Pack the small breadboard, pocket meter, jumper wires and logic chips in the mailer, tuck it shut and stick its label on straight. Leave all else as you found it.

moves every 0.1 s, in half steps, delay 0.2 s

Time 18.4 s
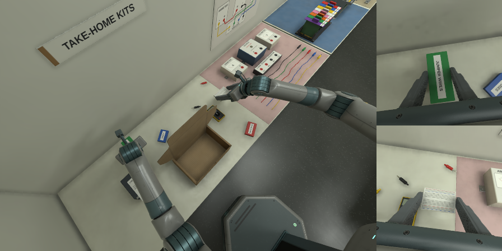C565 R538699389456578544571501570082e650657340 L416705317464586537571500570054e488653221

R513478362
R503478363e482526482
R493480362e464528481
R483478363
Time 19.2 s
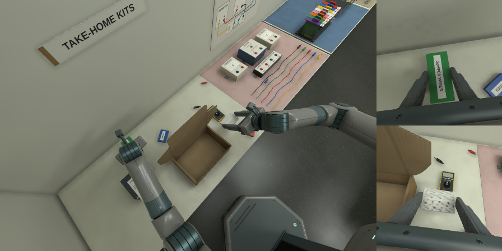C565 R541692343456578544571501570079e648667332 L416705317464586537571500570054e488653222

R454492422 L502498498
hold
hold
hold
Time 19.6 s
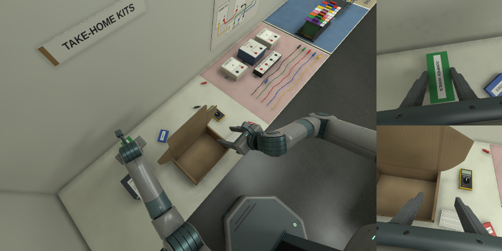C565 R532690323456578544571500571078e631673325 L416705317464586537571500570054e488653222

R517500506498488498500 L504462484
R531504513498474496500 L505428463
R538504515497462494500 L512402437
R535502511495456494503 L526400419
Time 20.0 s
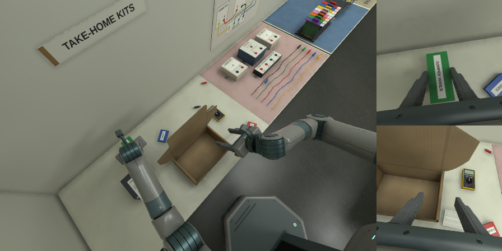C565 R532690322456579543570500572078e631673325 L416704317464586537571500570054e488654221

R529502507496454496500 L542406410
R525502508496452496500 L553410407
R525504508496452496500 L566416409
R525504510498452496500 L574418415
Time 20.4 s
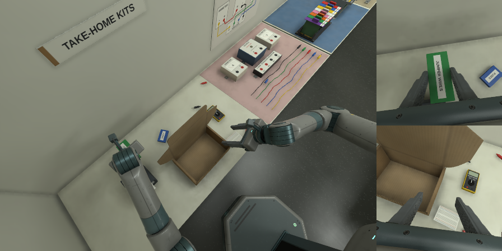C565 R537691325450581530551500586081e645667332 L420687305463585537571500570054e484658210

R525506510498454496500 L585422422
R525508508498454496500 L591424427
R523512508498454498500 L600430434e498508478
R523514508498452498500 L607432440e483492473
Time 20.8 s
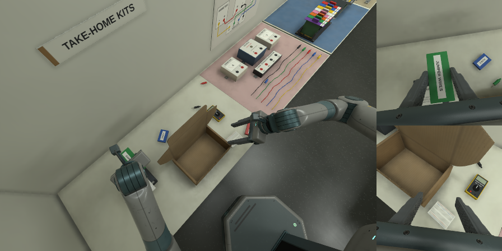C565 R542692326446583513524500597081e658659337 L432673291463585537571500570054e483663200

R523516510498452498500 L616438451e465472467
R523516508498452498500 L621444458e442442457
R521518506500454498500 L628456470e428418461
R521520506500454500500 L631470480e429406473
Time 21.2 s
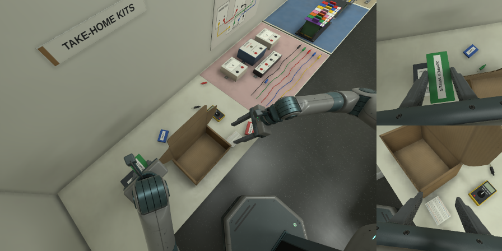C565 R545695328446584496496501600081e665652341 L450661280463585537571500571054e481663194

R521522508502454500500 L634492495e450420501
R523522508502452500500 L630512512e470438525
R521524506502452500500 L619542531e488456541
R521526506502454500500 L601566545e494464543
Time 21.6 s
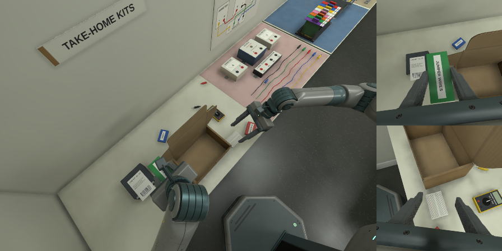C565 R549699330449584481468502595081e668648343 L472656277462585537571500571054e470649190

R519530506504458500500 L577592553e495470537
R517534506504466500500 L556608557e497476530
R512526503504478500500 L535618555e508502521
L521622552e522530516
